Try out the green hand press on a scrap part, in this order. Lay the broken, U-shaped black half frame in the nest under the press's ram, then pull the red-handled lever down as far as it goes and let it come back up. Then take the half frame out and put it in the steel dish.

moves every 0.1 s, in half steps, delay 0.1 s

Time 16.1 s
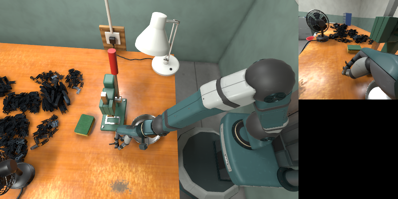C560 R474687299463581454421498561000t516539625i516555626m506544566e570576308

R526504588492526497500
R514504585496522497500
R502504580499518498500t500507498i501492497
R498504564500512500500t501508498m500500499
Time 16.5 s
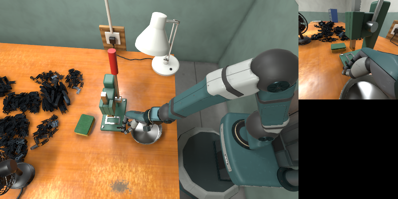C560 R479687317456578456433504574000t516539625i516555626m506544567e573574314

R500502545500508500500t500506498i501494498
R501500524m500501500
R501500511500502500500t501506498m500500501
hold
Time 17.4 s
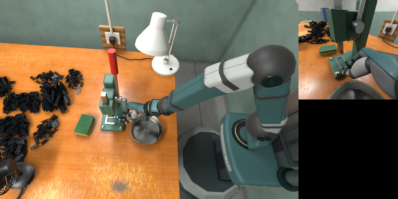C560 R479687327453578460439504579000t516539625i516555626m506544568e572575317

R466502504506494495500
R457506504505494493500
R460508505504494496500
R470512504
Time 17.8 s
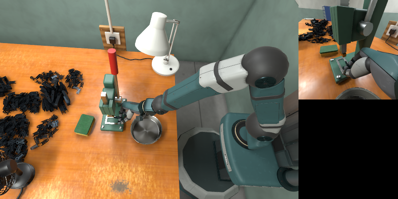C560 R473688327457581460436504577000t516539625i516555626m506544568e569577317

R481514503
R490512503
R496508504
hold
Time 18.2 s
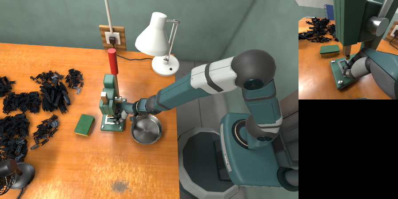C560 R468691328458582461435504576000t516539625i516555626m506544568e565580318

hold
hold
Rt500503499i500497499
Rt499500500i500499500
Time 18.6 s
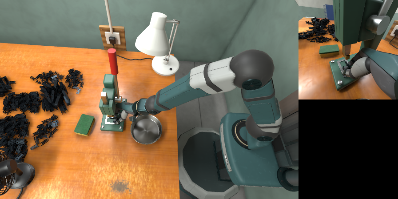C560 R468691328458582461435504576000t517539625i516555626m506544568e564580318

R502500499t500498500i500502500
Rt500496500i500504500
Rt500494500i500506499m500500502
Rt499494500i499505499m500499503
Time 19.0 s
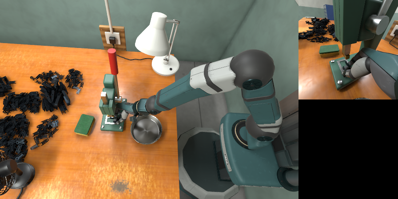C560 R468691328458582461435504576000t516537625i516557626m506544568e564580318

Rt499497499i500502499m500500505
Rm500499503
Rt499501500i500499500m500500502
Rm500500502
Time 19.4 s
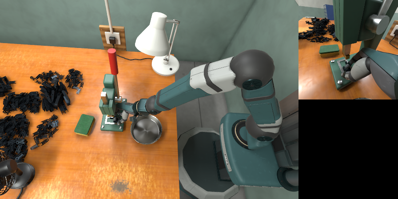C560 R468691328458582461435504576005t516532624i516561625m506543572e564580318

R502498499
Rt500501500
R501494497498502501500
R502488499496504504500
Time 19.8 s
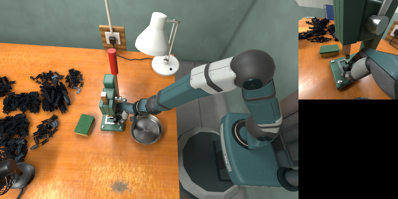C560 R468691328458582461435504576004t515533625i516560625m506543574e565580318

R509486500496506504500
R518488500496504504500
R527492500497504504500
R530496501
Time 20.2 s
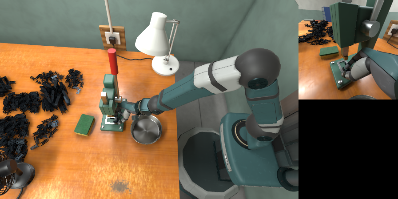C560 R470688328454579460438504578004t515533625i516560625m506543574e567578318

R522498500
R511500499
hold
hold
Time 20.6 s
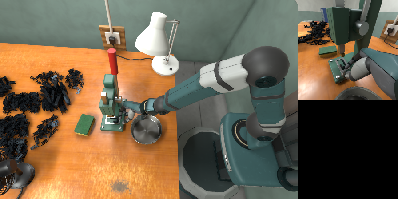C560 R475688328453579460439504579004t515533625i516560625m506543574e570576317

R484504499
R468506498499498498500
R467512497500498496500
R477514498
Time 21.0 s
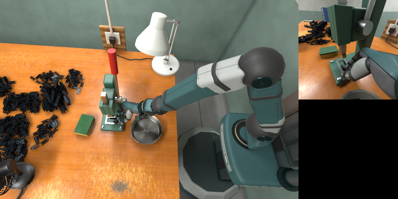C560 R471689328454579459438504579004t515533625i516560625m506543574e568578317

R490514503
R500508504
R504500504
R504492503
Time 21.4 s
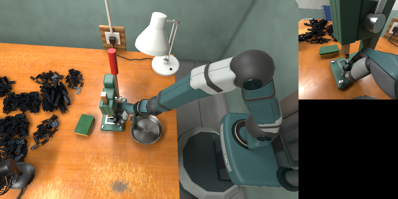C560 R468691328455580459438505578004t515533625i516560625m506543574e564580318

R509488500
R519484497
R526486498
R529492499500502500500
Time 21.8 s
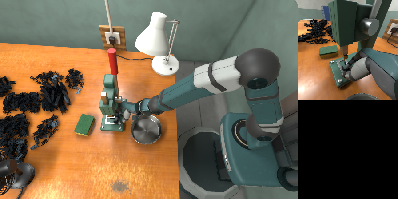C560 R471689328455580459438505578004t515533625i516560625m506543574e567578318

R518496500
R506498499
hold
hold
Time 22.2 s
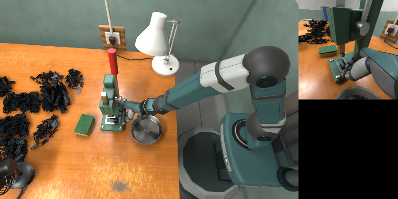C560 R475688328455580460439505579004t515533625i516560625m506543574e570576317

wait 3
R487504500
R470508499499498498500
R469512500
R478514500
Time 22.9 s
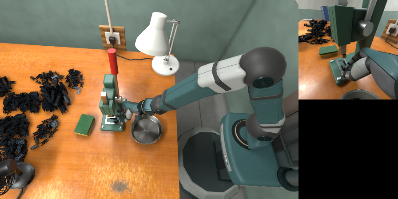C560 R472688328455580459438506578004t515533625i516560625m506543574e568577317

R490514503
R500510504
R505506506
R505502506500502500500
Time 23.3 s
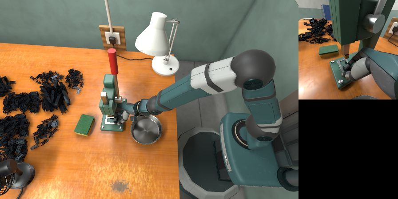C560 R469691328456580459438506578004t515533625i516560625m506543574e565580318

hold
hold
hold
hold
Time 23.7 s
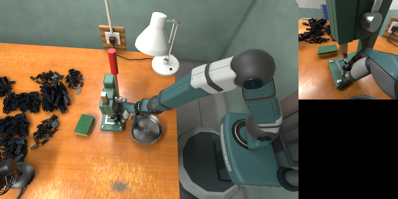C560 R469691329455580459439506579004t516533625i516560625m506543574e565580318

hold
R499496498
R498492496
R503486496
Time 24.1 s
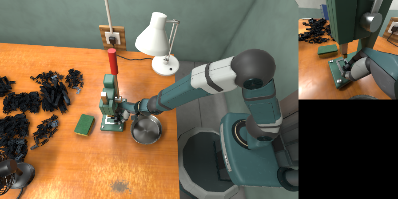C560 R469691329455580459439506579004t516533625i516560625m506543574e565579318

R513482498
R526484498
R532490497
R521496498
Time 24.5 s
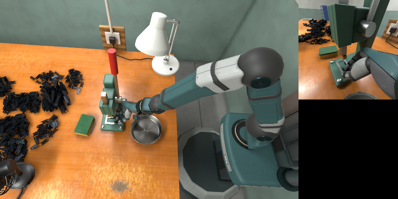C560 R472688328455580459439506579004t516533625i516560625m506543574e569577317

R508500498
hold
hold
hold
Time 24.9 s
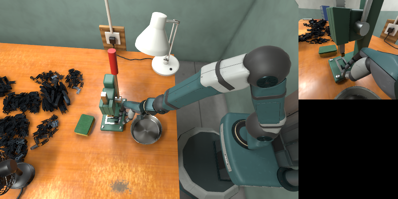C560 R475687328455580460439506579004t516533625i516560625m506543574e570576317

R503512501
R504522503501500502500
R499518503
R494510501
R489502501
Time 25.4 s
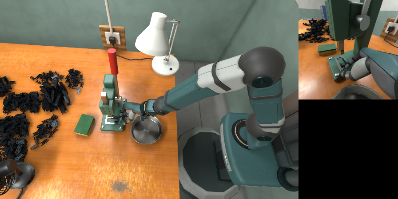C560 R475691328455580460439505579004t516533625i516560625m506543574e568577318

R489500501
R493500499
R497500499
hold
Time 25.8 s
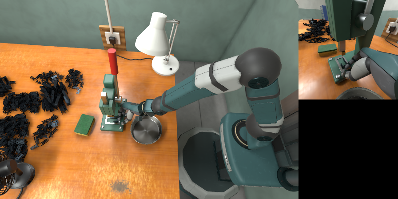C560 R473691328455580460439505579004t516533625i516560625m506543574e567578318

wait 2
R504486494498502505500
R508470485493504513500
R510454475488508522500
R513444469485508528500
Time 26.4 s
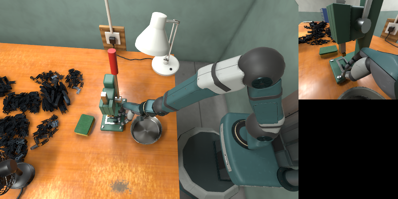C560 R474688327451577459440504580004t516533625i516560625m506543574e569577317

R513438464481508530500
R512432462480508530500
R510424466480506530500
R506414468481504530500
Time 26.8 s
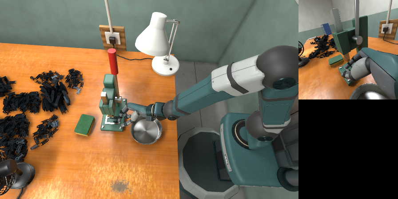C560 R476674319433558454444502583004t516533625i516560625m506543574e577572314

R500404473481502525500
R494400479484502522500
R489398483487500518500
R487398487488500515500
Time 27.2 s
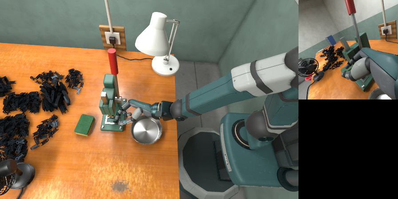C560 R476652314423538449446503584004t516533625i516560625m506543574e589567311

R488398490488500515500
R489396492488500517500
R490396494488500515500
R489396496488502515500
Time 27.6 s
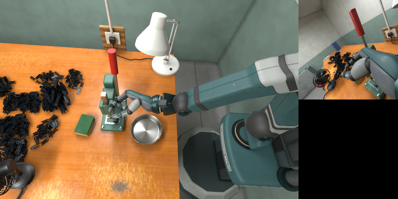C560 R473629311419523447446504584004t516533625i516560625m506543574e601564309

R491396500488502515500
R493398504487502513500
R494398505487502513500
R494398510488502515500
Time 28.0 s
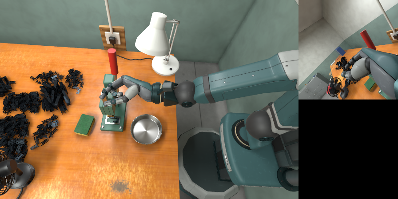C560 R471606311416509446447507584004t516533625i516560625m506543574e610564309

R492400520488504515500
R490410534487506513500
R484436562489512510500
R476466586494516505500
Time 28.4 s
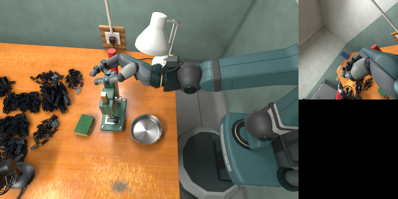C560 R469584315414495449449510585004t516533625i516560625m506543574e613563308

R474490596496518502500
R478502594496516502500
R484506575498514501500
R489504555498510501500
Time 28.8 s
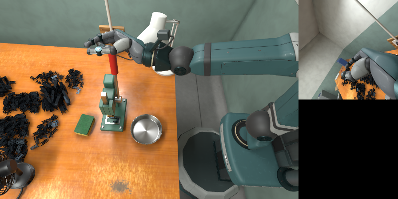C560 R464580334409491460459512590004t516533625i516560625m506543574e607564310

R495502530
R499500512
hold
hold
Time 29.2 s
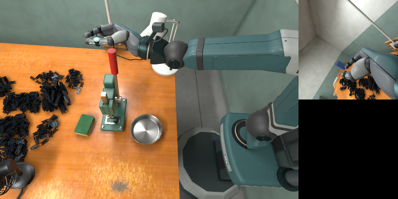C560 R462580341407491464463513592004t516533625i516560625m506543574e604564311

R501500502
hold
R501500502
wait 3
Rt500499500i500503501m500500501
Rt499490502i500514503m499501512
Rt499474502i501529502m498510531
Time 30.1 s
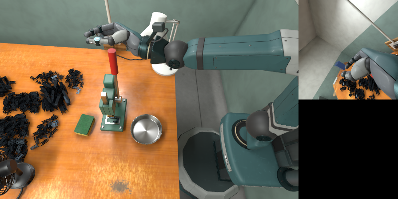C560 R462580342407491464463513592005t515532625i516562626m506543575e604564311

Rt500464500i504535499m497538546
Rt501465496i504531496m498559537
Ri504518496m500552518
Rt500489497m501526502
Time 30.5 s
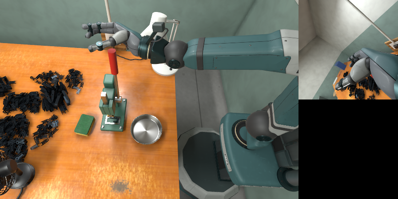C560 R462580342407491464463513592085t515495625i519601625m503588625e604564311

Rm501510499
Rm500504500
hold
hold
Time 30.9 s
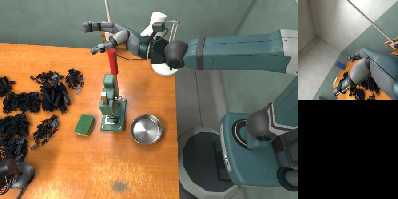C560 R462580342407491464463513592096t515488623i521605624m504606625e604564311

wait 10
R500522500t500511502i500492502m500494500
R499546498t500518501i500483501m500488500
R498570496501500497500t500516501m500488500
R498584496500500496500t500512500i500489500m500488500
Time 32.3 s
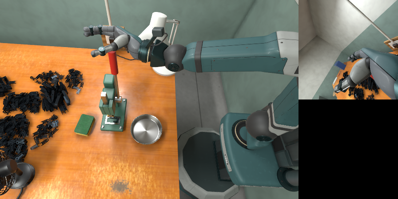C560 R462585342407491464463513592086t515497624i521597626m504600625e603564311

R498588492500498496500t500513500i500488500m500488500
R499582485504498496500t500514500i500487500m500488500
R500552469515494495500t500513500i500488500m500488500
R501520453523492493500t500510500i501488500m500488500
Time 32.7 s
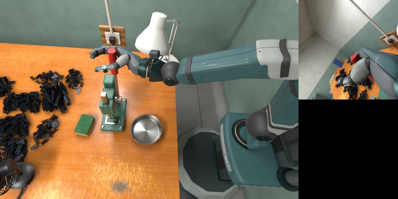C560 R462604340407494463462512592053t515514624i521580625m504585625e597565313

R501508444528490493500t500508500i501500500m500488500
R500508442529490495500t500502500m500490500
R498510443529490495500t500503500i500505500m500495500
R499512445529490495500i499496500m500501500
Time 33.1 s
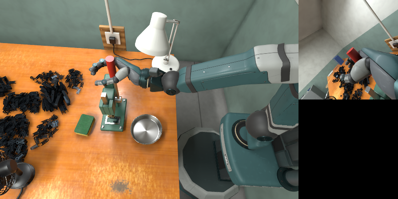C560 R462608329410507456456496590033t515524624i522575625m504570625e597565311

R499516445529490495500t501512497i499488498m500499499
R500518446530490496500t502523492i499481495m500494497
R500522446530490496500t503529489i500480494m500490497
R499524449530490496500t502518493i500488497m500494498
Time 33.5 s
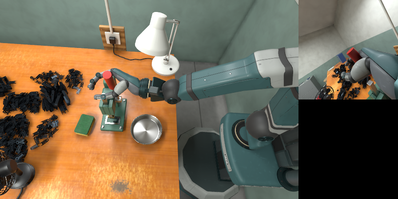C560 R462611317414520452449479583016t516535622i521565623m504568624e597565310

R500528451530490498500t498481506i501510504m500503502
R501530453530490498500i500513505m500506503
R500532455530490498500i500513504
R500536455529490499500i500508502
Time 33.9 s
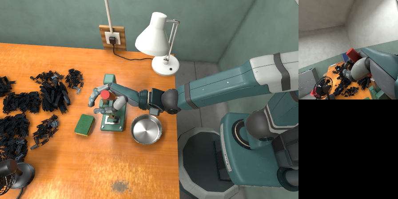C560 R462618306419533452442462572016t515534623i521565625m504566624e595565309

R499538458529490499500
R500540460529492499500i500501500
R499542462530492501500i500498499
R500544464530492501500i500497499
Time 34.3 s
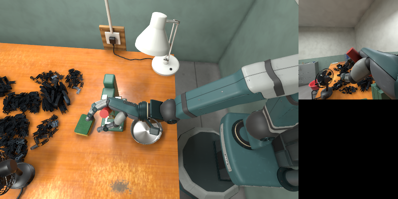C560 R462626298422544455437448558029t515526624i521573627m504567625e591567308

R499548467530492501500i500496499
R499548471530492503500
R498550474530494503500i500497499
R500552478530494503500i500497500
